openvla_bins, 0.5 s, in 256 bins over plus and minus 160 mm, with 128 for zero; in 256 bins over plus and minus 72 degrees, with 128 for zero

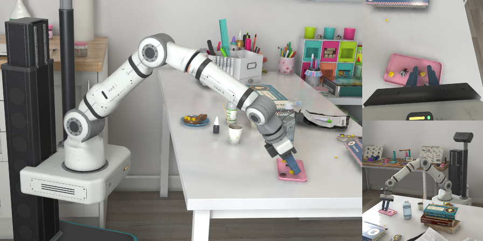R 347 145 1597, 51 78 36, 16 33 -93, 24. Base. Camera 662, 4 -95 -32

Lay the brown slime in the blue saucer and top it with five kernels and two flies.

127 129 128 128 128 128 27 128 128 128
